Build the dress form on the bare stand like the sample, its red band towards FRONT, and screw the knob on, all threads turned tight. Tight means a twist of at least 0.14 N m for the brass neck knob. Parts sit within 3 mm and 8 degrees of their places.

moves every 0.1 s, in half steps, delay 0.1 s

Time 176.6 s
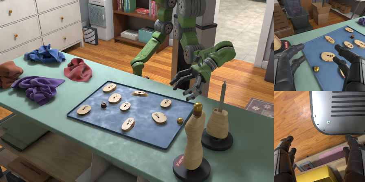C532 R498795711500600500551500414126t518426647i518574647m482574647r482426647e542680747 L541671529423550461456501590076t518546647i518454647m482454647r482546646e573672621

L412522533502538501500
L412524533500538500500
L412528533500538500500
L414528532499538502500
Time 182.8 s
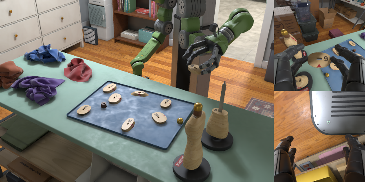C532 R498795711500600500551500414126t518426647i518574647m482574647r482426647e542680747 L555631510429550451443500582076t518546647i518454647m482462647r482539646e581649597

L581486454498464499500e521496489
L578494454497464500500e519500492
Re500498500 L564506463497470500500e514508495
L545514474498478499500
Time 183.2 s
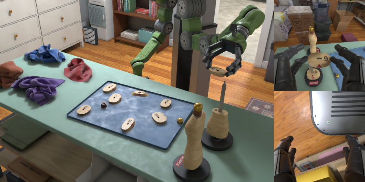C532 R498795711500600500551500414126t518426647i518574647m482574647r482426647e542680747 L573629499443550435424499565076t518546647i518454647m482462647r482539646e586647594

L524518486498488499500
L509516495498494499500
L503510500
hold
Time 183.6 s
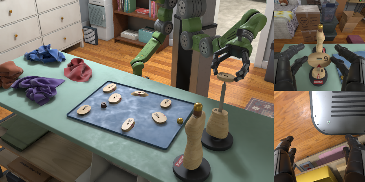C532 R498795711500600500551500414126t518426647i518574647m482574647r482426647e542680747 L578632496449550430419500559076t518546647i518454647m482462647r482539646e587650594

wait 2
L498500503
L496502502
L496502502
L498502503
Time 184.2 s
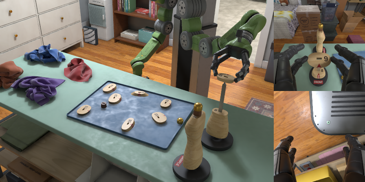C532 R498795711500600500551500414126t518426647i518574647m482574647r482426647e542680747 L578633496449550430419500559076t518546647i518454647m482462647r482539646e587651595

L499502502
L499502502
L500504503
hold
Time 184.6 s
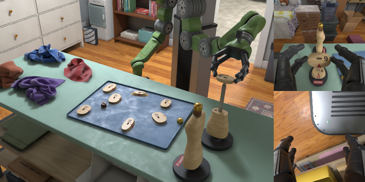C532 R498795711500600500551500414126t518426647i518574647m482574647r482426647e542680747 L577634496449550430419500559076t518546647i518454647m482462647r482539646e586651595

hold
hold
L499504502
L499508502500498500500
L498512503
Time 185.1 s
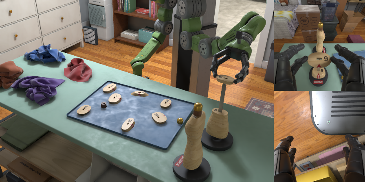C532 R498795711500600500551500414126t518426647i518574647m482574647r482426647e542680747 L578635496449550430419500559076t518546647i518454647m482462647r482539646e586652595

L498512503
L499514502
L499518502
L499524502
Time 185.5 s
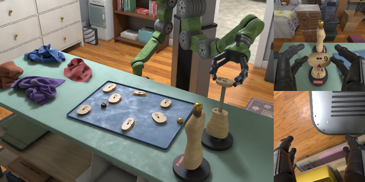C532 R498795711500600500551500414126t518426647i518574647m482574647r482426647e542680747 L577638496450550429419500558076t518546647i518454647m482462647r482539646e586654597

L499534502
L500550503
L500566503
L499584502
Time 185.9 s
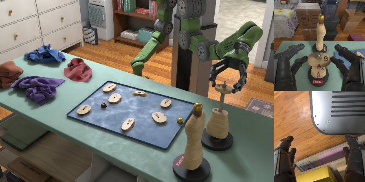C532 R498795711500600500551500414126t518426647i518574647m482574647r482426647e542680747 L577646496450550429419500558076t518546647i518454647m482462647r482538646e585658599

L499592502
L499574502
L499546502
L500524503
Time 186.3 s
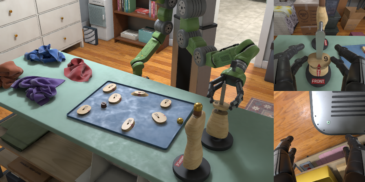C532 R498795711500600500551500414126t518426647i518574647m482574647r482426647e542680747 L577664496450550430419500558076t518546647i518454647m482462647r482538647e583667604

L500514503
L499504502
L499502502
hold
